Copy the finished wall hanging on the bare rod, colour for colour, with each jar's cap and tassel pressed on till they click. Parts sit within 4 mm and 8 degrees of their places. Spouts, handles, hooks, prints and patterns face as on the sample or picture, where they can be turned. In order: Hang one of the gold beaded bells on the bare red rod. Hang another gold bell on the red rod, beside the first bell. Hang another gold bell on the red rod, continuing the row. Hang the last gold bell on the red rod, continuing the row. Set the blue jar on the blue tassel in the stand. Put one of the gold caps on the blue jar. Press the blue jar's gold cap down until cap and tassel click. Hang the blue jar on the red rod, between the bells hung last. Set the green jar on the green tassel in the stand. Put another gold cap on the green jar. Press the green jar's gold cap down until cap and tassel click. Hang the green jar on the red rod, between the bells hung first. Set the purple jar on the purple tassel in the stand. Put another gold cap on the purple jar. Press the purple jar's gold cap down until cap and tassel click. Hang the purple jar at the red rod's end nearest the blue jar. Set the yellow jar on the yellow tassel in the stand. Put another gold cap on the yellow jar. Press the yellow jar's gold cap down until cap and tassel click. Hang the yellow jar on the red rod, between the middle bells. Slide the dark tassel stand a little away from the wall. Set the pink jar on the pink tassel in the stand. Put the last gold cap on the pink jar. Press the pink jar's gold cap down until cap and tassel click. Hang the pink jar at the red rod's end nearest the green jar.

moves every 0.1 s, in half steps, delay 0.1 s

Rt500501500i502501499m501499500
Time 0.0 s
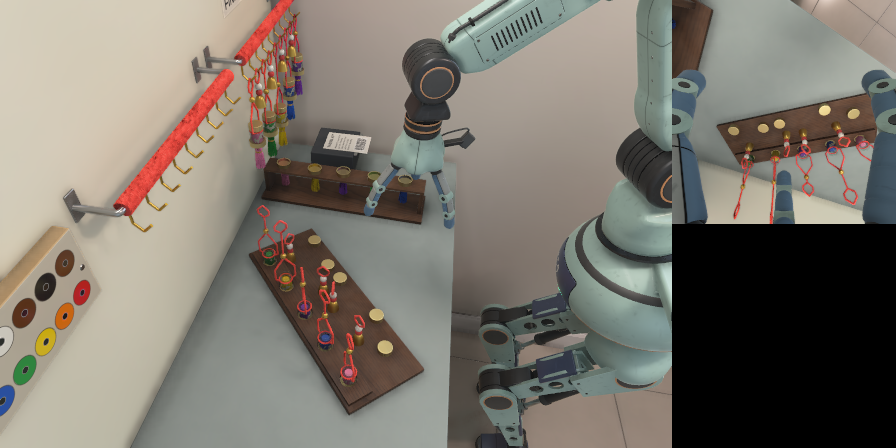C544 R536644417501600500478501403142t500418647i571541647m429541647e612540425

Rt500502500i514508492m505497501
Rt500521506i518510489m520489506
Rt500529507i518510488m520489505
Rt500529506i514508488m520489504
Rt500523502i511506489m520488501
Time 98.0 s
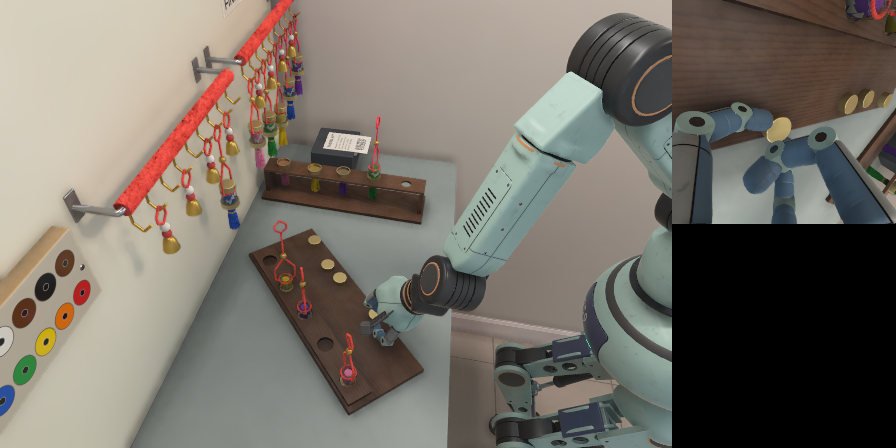C544 R519689387462584539493455589028t500481637i482489595m478514648e584561379

Rt500503498m505495499
hold
hold
Rt500503498
hold
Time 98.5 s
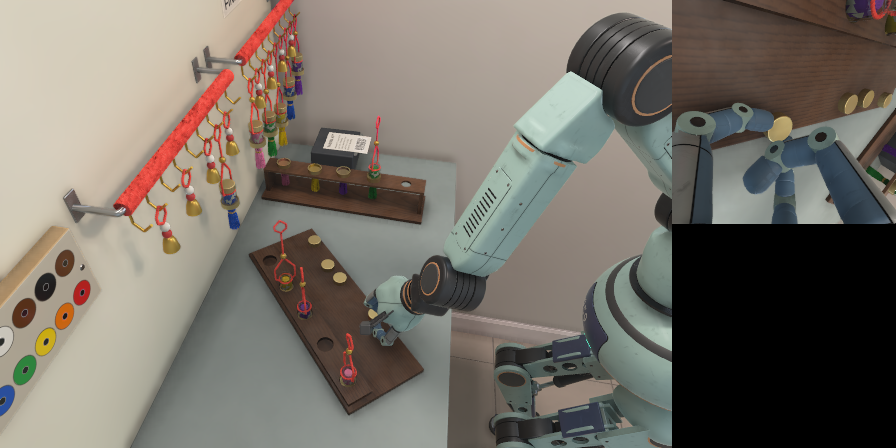C544 R519689387462584539493455589027t500481636i482489595m479514648e584561379

hold
R500488500
R501472502
R504456511501500502500
R505448527502502504500
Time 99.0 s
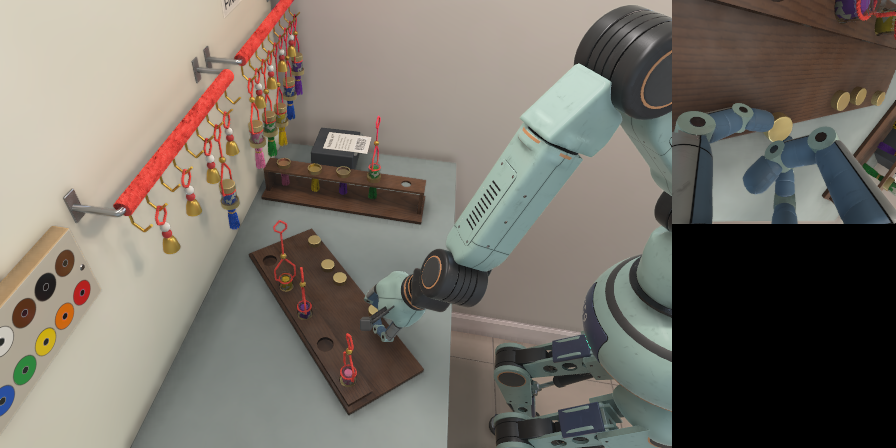C544 R520685387462584539493455589027t500481636i482489595m479514648e585559379

R511454553503502505500
R515464578504500507500
R520472591503500510500
R522474599503500510500
R521476598505500509500
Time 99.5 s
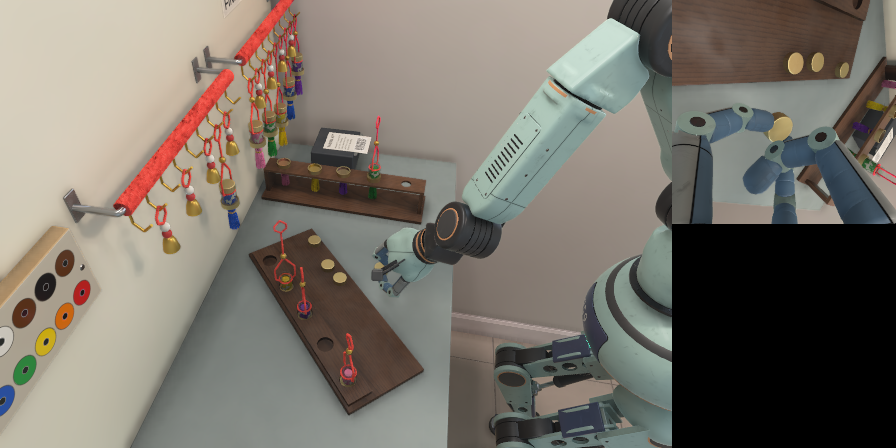C544 R523674406456580541497453588027t500481636i482489595m479514648e595550388

R521476598506502511500
R520474599506502511500
R521474598506500511500
R522474599506500511500
R520474600506502511500
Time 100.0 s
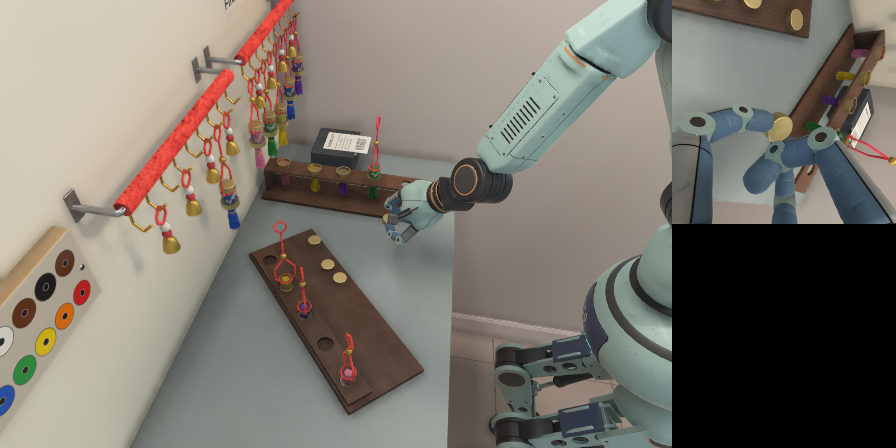C544 R529667433449574545502449586027t500481636i482489595m479514648e603546398

R520476599506502511500
R520474600506500511500
R519476594505500509500
R519478585505500509500
R515484565504500507500
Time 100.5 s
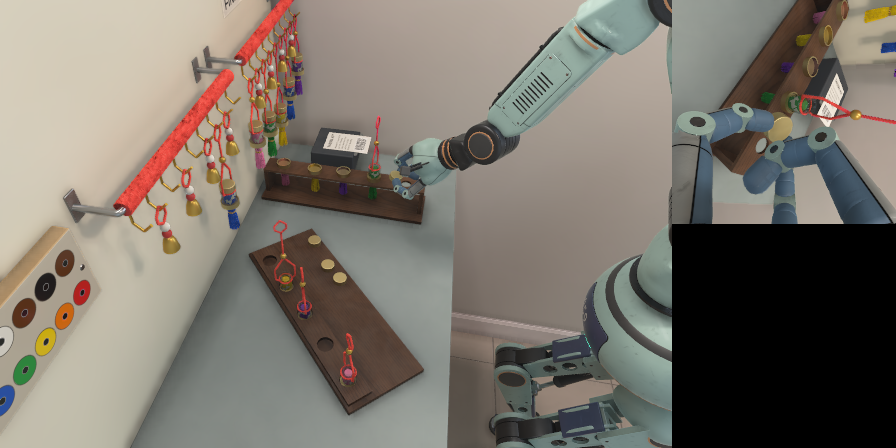C544 R534660460443567547507446584027t500481636i482489595m479514648e609544406

R509490541503500505500
R503494519
hold
R500500500
hold
R498502501
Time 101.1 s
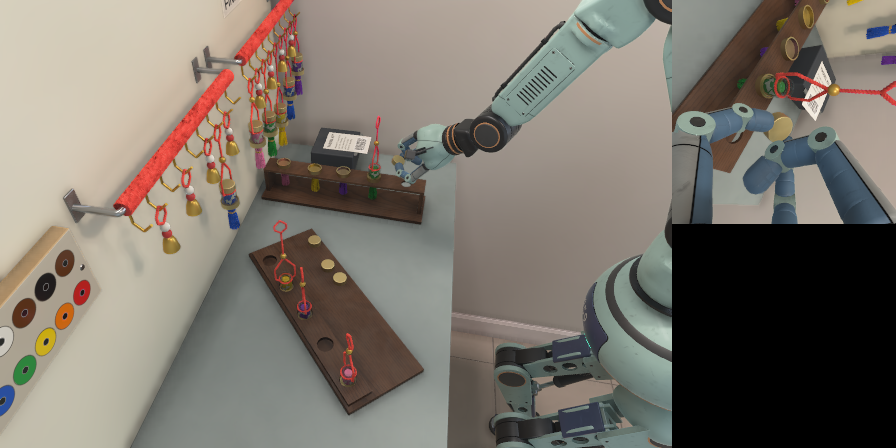C544 R536658468441564548509445583027t500481636i482489595m479514648e610544409

R486502503
R473504508499502498500
R459506513
R456508515497500499500
R464508513497500499500
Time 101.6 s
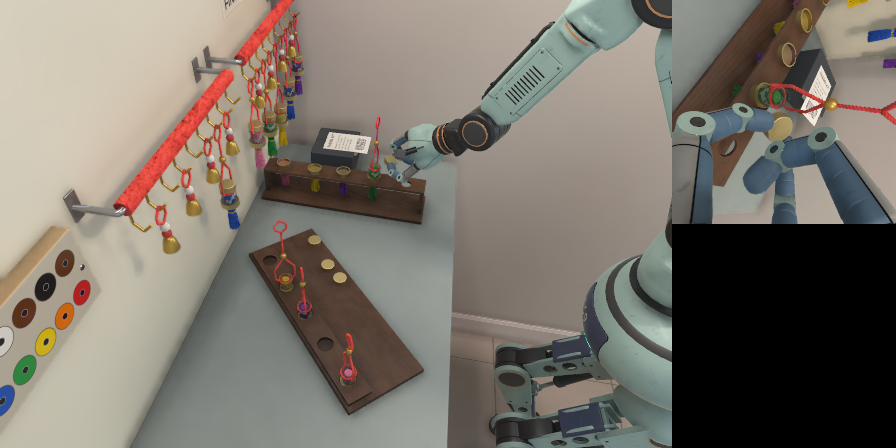C544 R531659470442565549509446583027t500481636i482489595m479514648e607546410

R473508510
R484512504
R492510502
R498506501
R500502500
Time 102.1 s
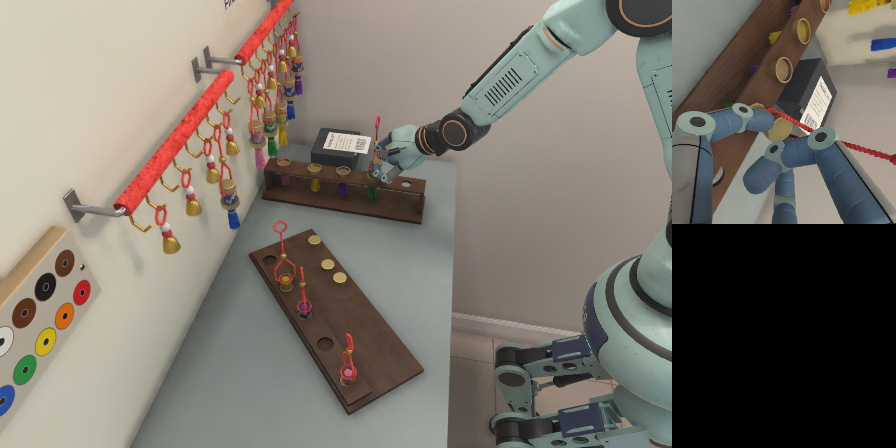C544 R524662472442566548509447584027t500481636i482489595m479514648e602549413

hold
hold
Rt500493501m496501499
Rt500495500
R500500500499500498500t500495500m495500499
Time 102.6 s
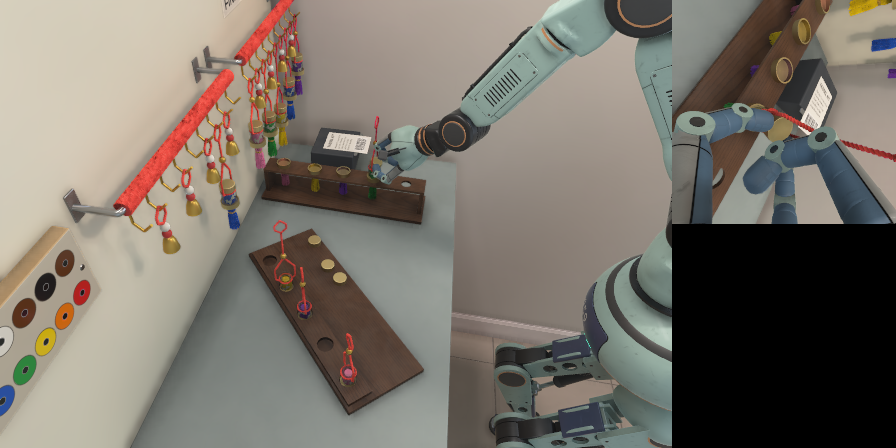C544 R524662472442566548509447584028t500480636i482489595m479514648e602549413

Rt500495500m496501499
Rt500497501m498501499
hold
hold
hold
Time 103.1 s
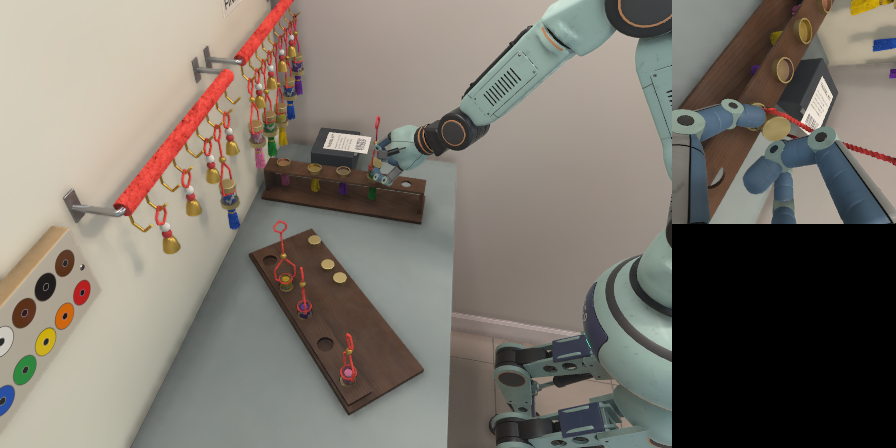C544 R524662472442566548509447584036t500473637i482489595m474515647e602549413

hold
R507502501501500506500
R512504500501498511500
R516506500500498513500
R518506499499498514500
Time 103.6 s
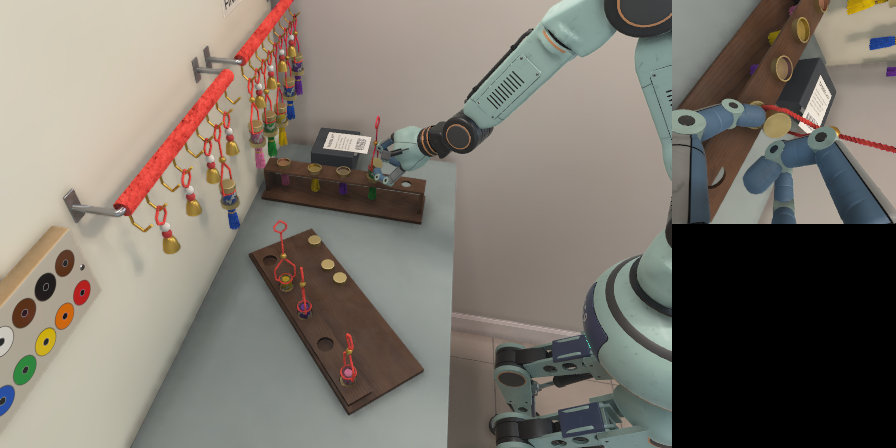C544 R525662472440564548510447584036t500473637i482489595m474515647e602549414

R516506500500498512500
R515504506501498511500
R517504514504498511500
R520506521505500513500
R512504518504500511500
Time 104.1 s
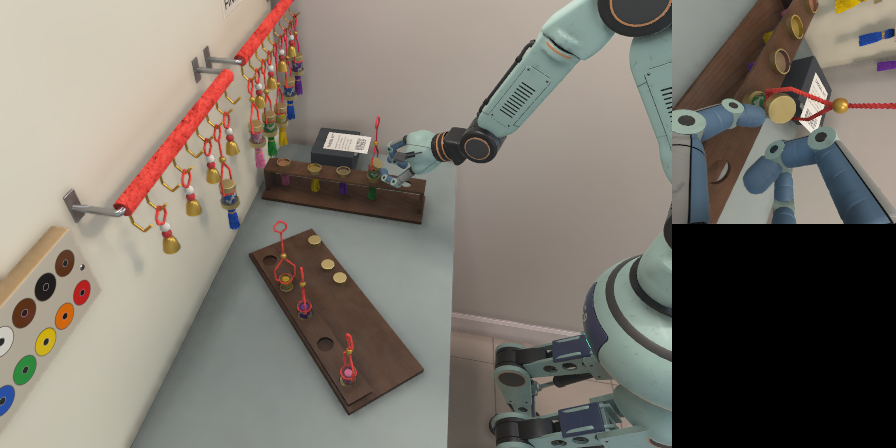C544 R530663473432556547515448584036t500473637i482489595m474515647e602551417

R505502513502500508500
R496498509503500505500
R492496507
R492496502500500500500
R494496501
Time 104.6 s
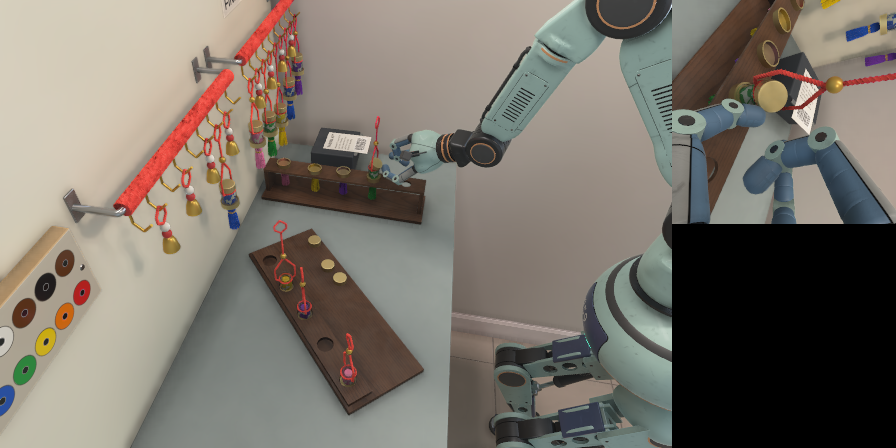C544 R530663477428550548519447583036t500473637i482489595m474515647e601553420

hold
hold
hold
hold
R507492496t500499502
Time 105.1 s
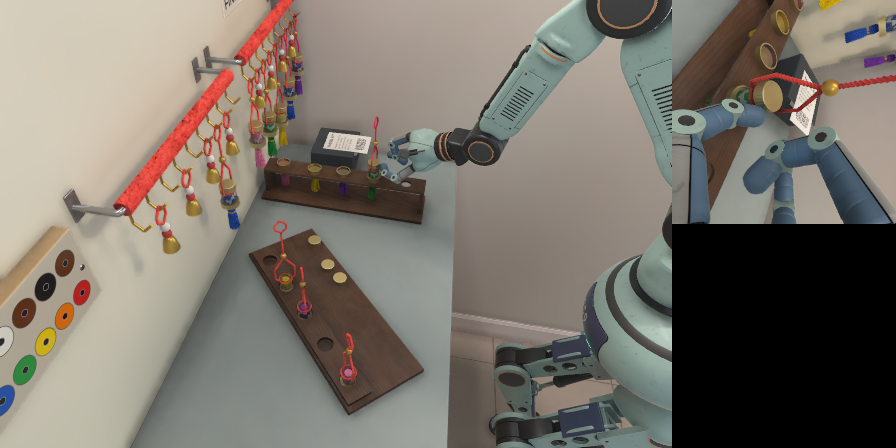C544 R529663477428550548519447583036t500473637i482489595m474515647e601553420

R513486495498498501500
R510490497495496503500
R503496501491494505500
R497500504484488509500
R497500506478484514500
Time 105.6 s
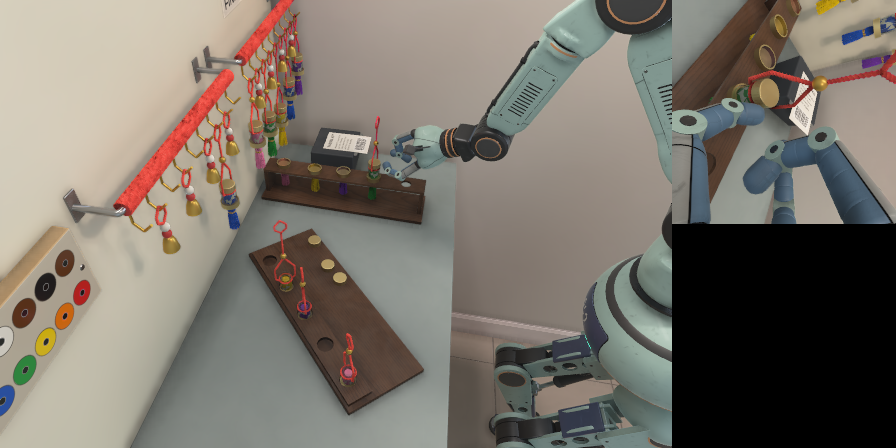C544 R531661476426550545518450585037t500472639i482489595m474515647e603551420

R497498506475480516500
R497498506474478514500
R497500506474478514500
R497502506474480514500
R497502506475480516500
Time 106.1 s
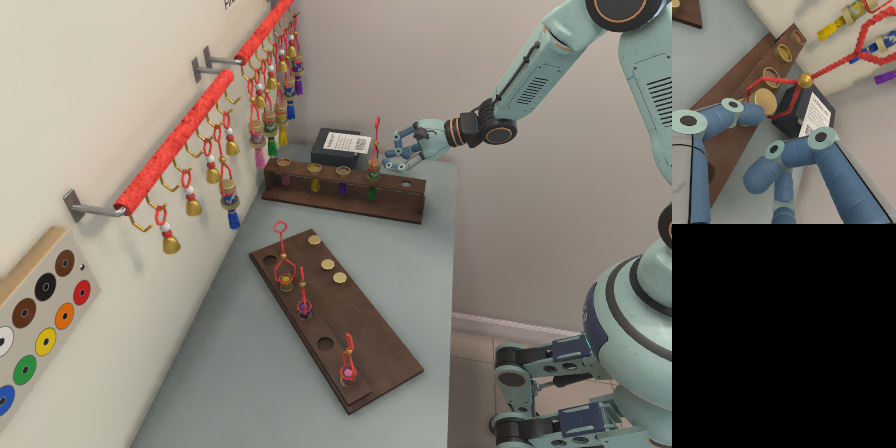C544 R530660477414547519507473596037t500472639i482489595m474515647e605554429

R497500506475480516500
R497500504479484511500
R495500503486490508500
R481500508494494506500
R470502512496496502500
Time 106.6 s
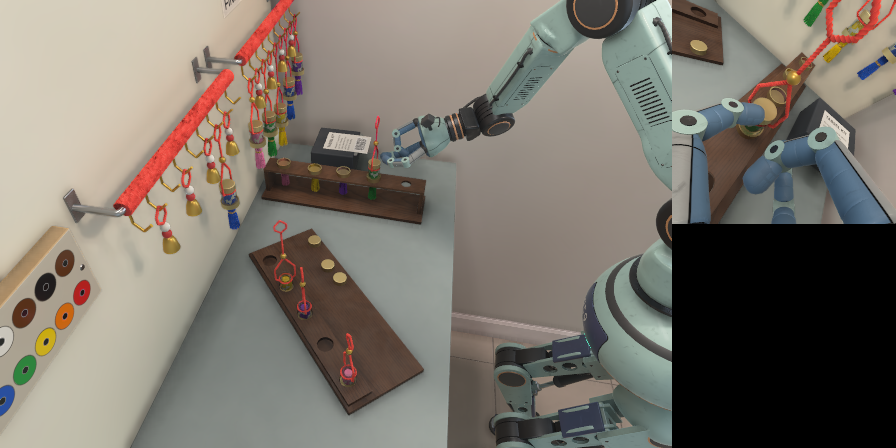C544 R529660478407538497494494600037t500472639i482489595m474515647e605561439

R473506510
R483512507
R490514503
R493516499
R494518497t500500499
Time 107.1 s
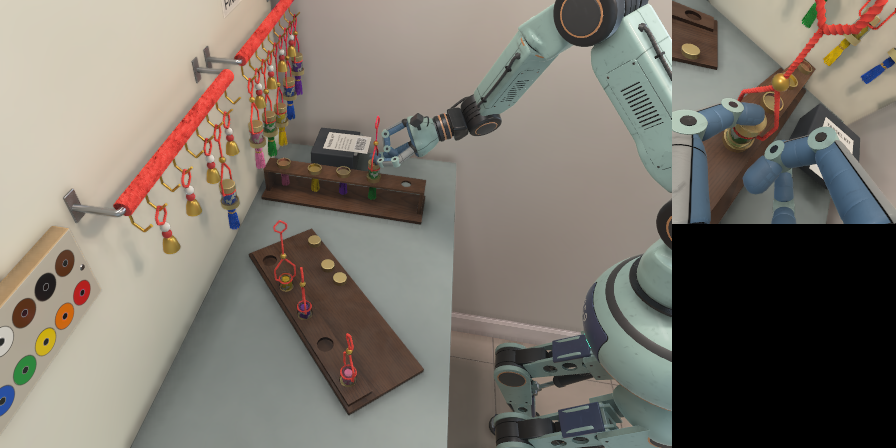C544 R523662480407537494492495600036t500472639i482489595m474515647e602565442

R492522498t500502497
R495526498t500499497
R496530500t500499497
Rt500500497
Rt500501498
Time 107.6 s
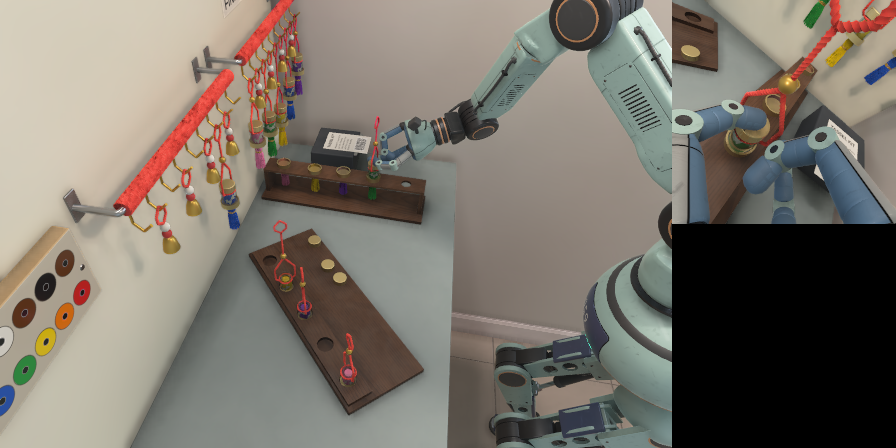C544 R521664479407535494492496600035t500474633i482489595m474515647e600567443

Rt500502501
Rt500503503
Rt500503506
R502514504t500503507
R500504504t500501508
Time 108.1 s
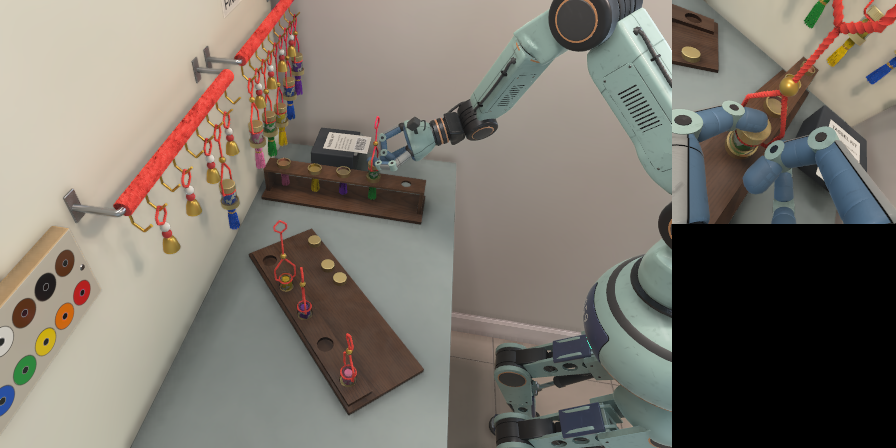C544 R521664479407536494492497600034t500476633i482489595m474515647e600567443

R497492504t500498507
R501484502t500494504
R514484497t500491501
R529490491t500495499
R539496488503500501500t500499499
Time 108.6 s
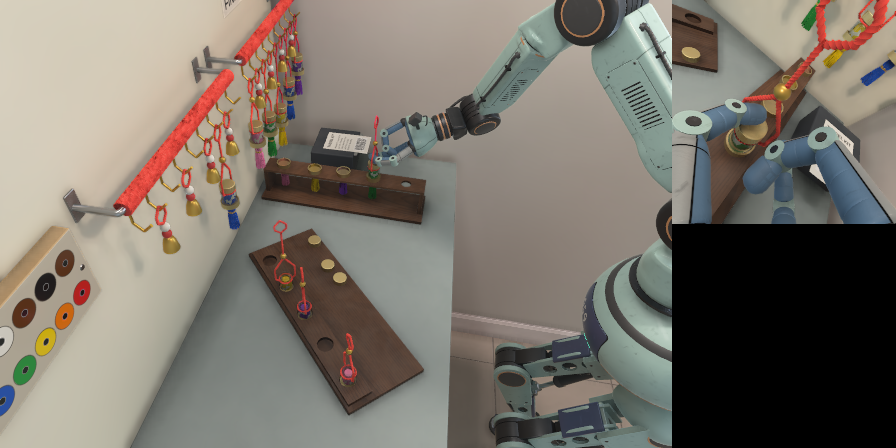C544 R523661479407537494492496600036t500472641i482489595m474515647e602564441

R541498487507502501500
R529500491509502500500
R512502493509502500500t500501500
R506506494512504498500
R507506492520508498500
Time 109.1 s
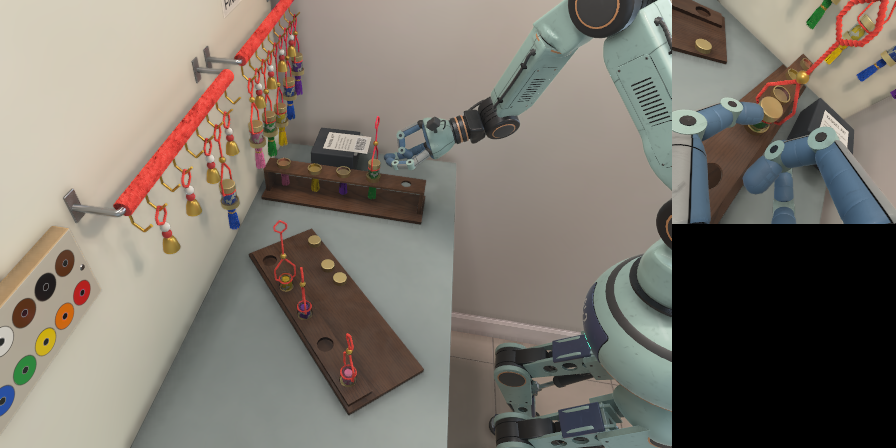C544 R531660476407537498494490599037t500471640i482489595m474515647e605560439

R508506486529510498500
R509508484532510496500
R510510485532510496500
R511510487532512496500
R508508486530510497500
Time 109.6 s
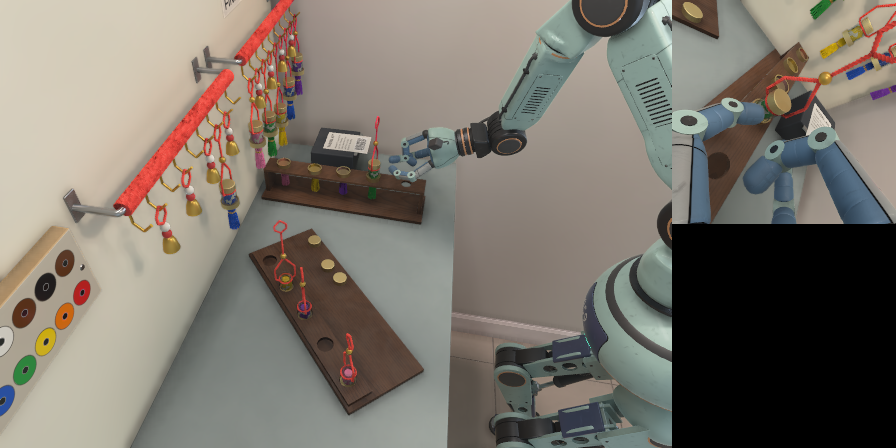C544 R534662473409538516502465594037t500472640i482489595m474515647e604558434

R508508486529508498500
R507508492521508497500
R504504495514506497500
R503502496
hold
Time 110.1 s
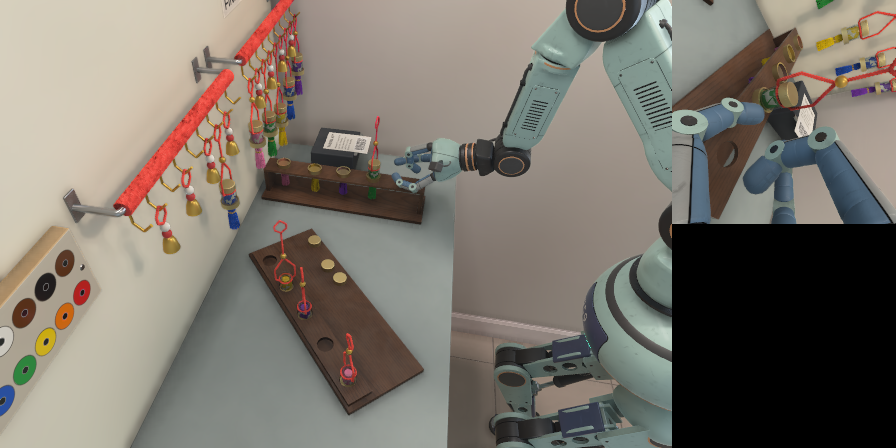C544 R536664471412535531507444583037t500472640i482489595m474515647e600558431

hold
R483506502501500502500t500500499
R466512505
R454516507498498501500t500501499
R451516506498498501500t500501499
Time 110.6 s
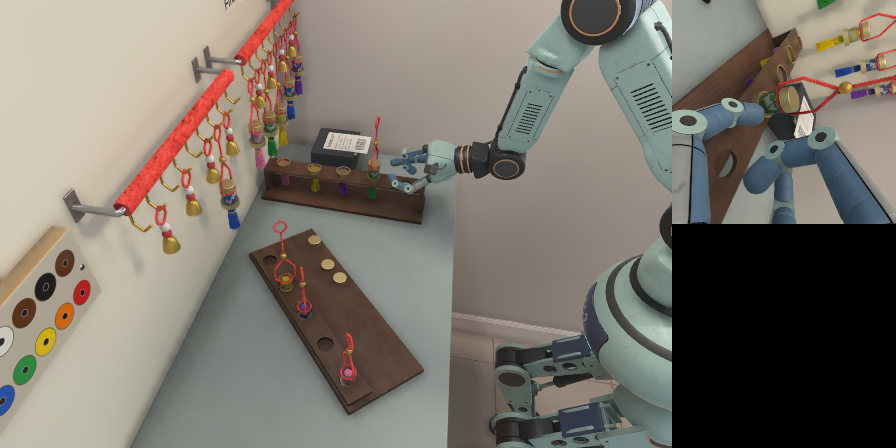C544 R532665471411534532508443582037t500472639i482489595m474515647e598560431

R457512505t500501499
R471506505t500501499
R485502501
hold
hold
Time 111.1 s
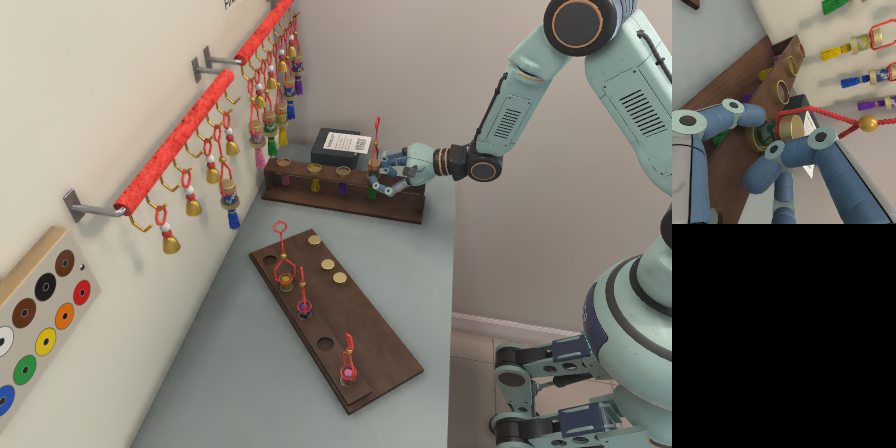C544 R523668473411534530507444582036t500473638i482489595m474515647e594564431

hold
hold
Rt500507499m504498501
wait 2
Rm505497500
Rm505497500
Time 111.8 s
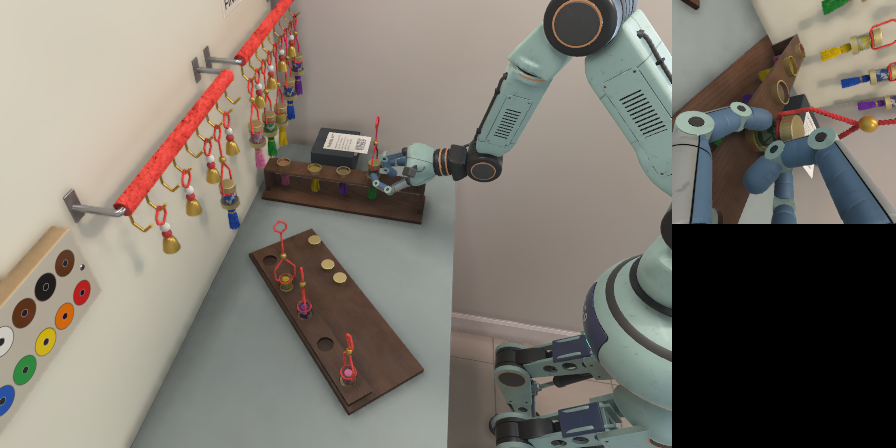C544 R523668473411534531507444582029t500480637i482489595m477513648e594564431

Rt500501498m505497499
Rt500500499m506496499
Rt500500499
Rt500501499
Rt500502498m504497498
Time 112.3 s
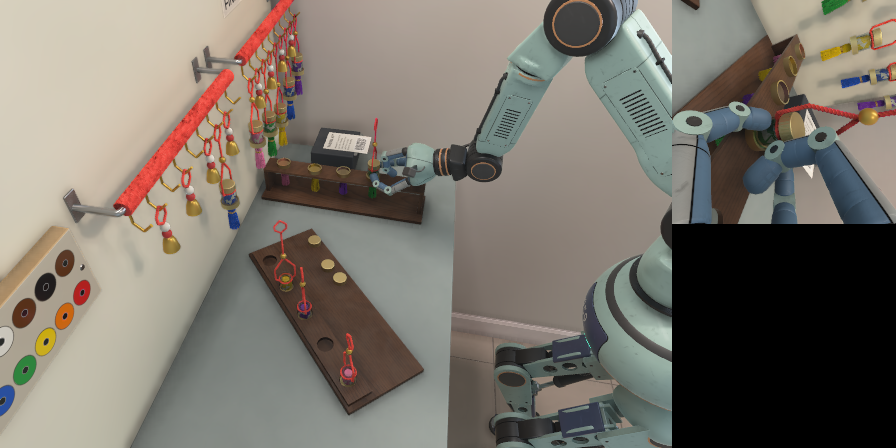C544 R523668473411534531507444582027t500478636i482489595m480512648e594564431

Rt500503498
hold
R500498500
R500486500
R500470500
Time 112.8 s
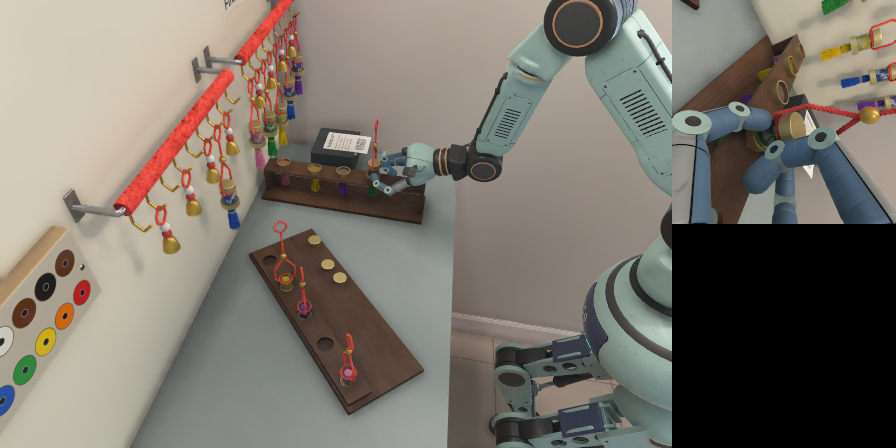C544 R523668473411534531507444583027t500479636i482489595m481513648e594564431

R500446500
R500426500
R501416497
R500416496
R500440488
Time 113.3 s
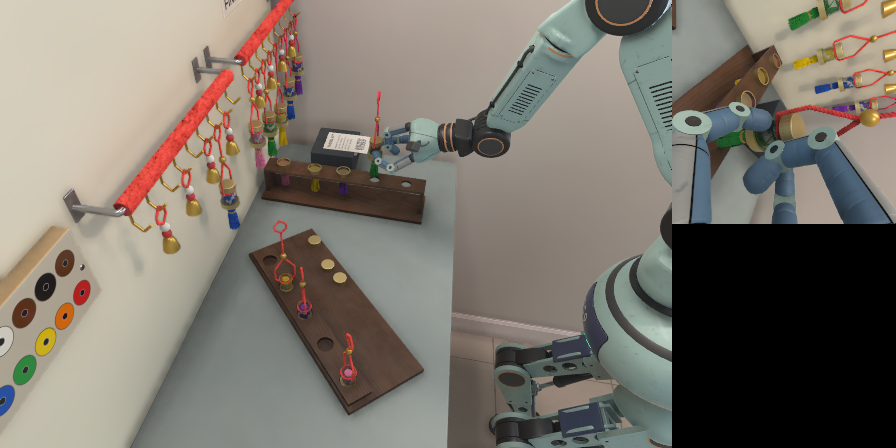C544 R523650472411534531507444582027t500479636i482489595m480513648e602553423

R500468479
R495484462500498500500
R489490442
R478492421498496501500
R463488406498494501500
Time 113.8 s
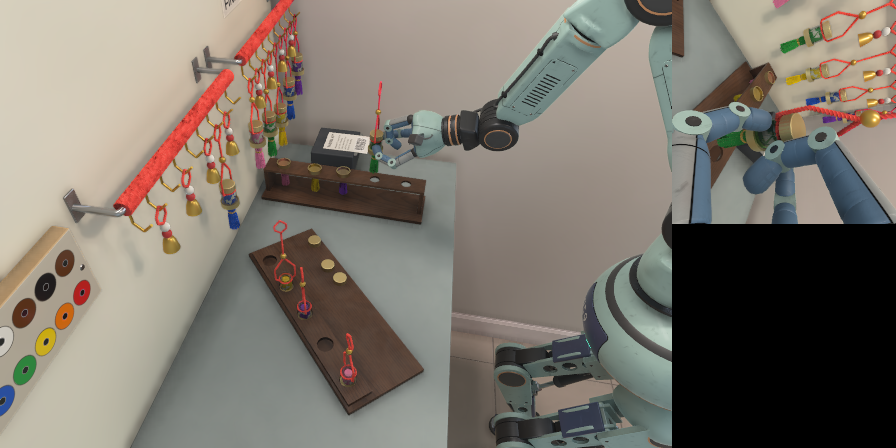C544 R521643462411534530506444583027t500479636i482489595m481513648e608546414

R453488401498494501500
R449488402498494501500
R444488405498494501500
R441488409498494501500
R439488408
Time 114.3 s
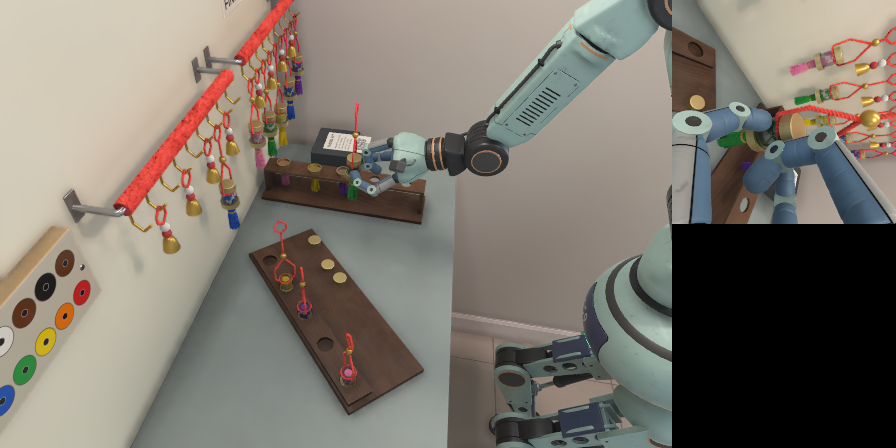C544 R507639436409533525503445583027t500479636i482489595m481513648e607544404

R440490410498496501500
R440490410497494499500
R440488410497494499500
R441488412498494501500
R438488411498494501500
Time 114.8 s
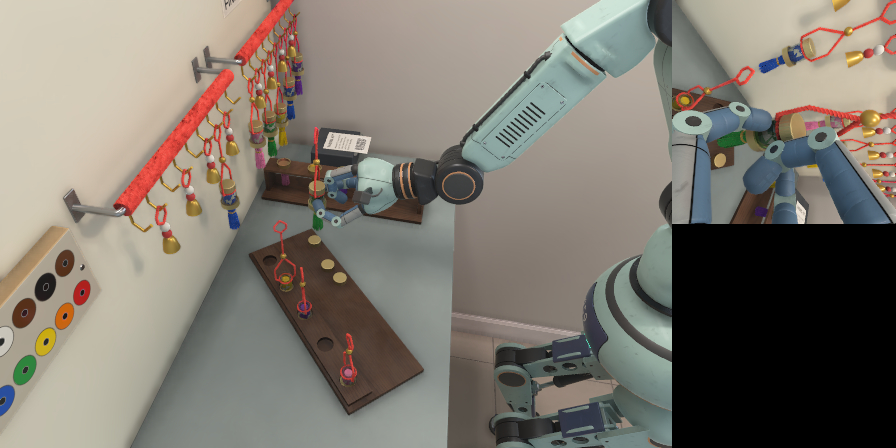C544 R491636411408534521499446584027t500479636i482489595m481513648e602546396

R434488413498494501500
R434488415498494501500
R429488416498494501500
R427490419
R423490426498496501500
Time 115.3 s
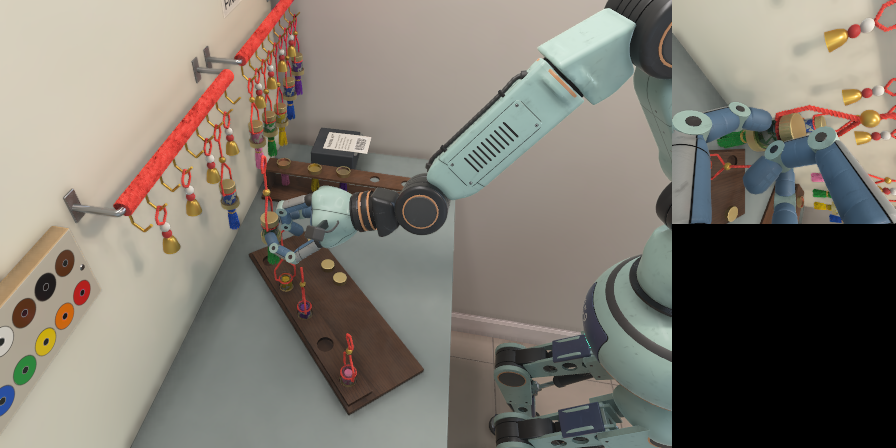C544 R472633387407534516496447585027t500479636i482489595m481513648e594551388

R426492435498494501500
R441494455
R462496473
R483496489
R495498498
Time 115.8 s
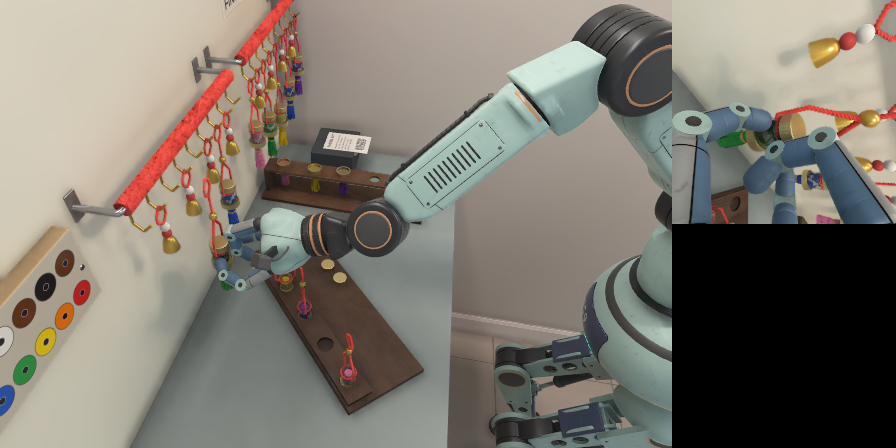C544 R456632373407534514494448585027t500479636i482489595m481513648e584560382

hold
hold
hold
hold
R486500503500504500500
R472502506500508500500
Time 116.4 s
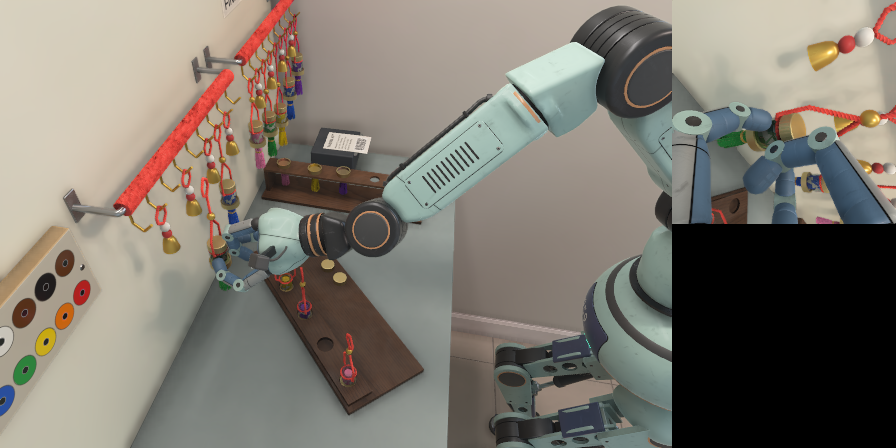C544 R456632374407533514494448585027t500479636i482489595m481513648e584560382

R458506507500512500500
R455508509500512500500
R464514506
R477518503500502500500
R488520502
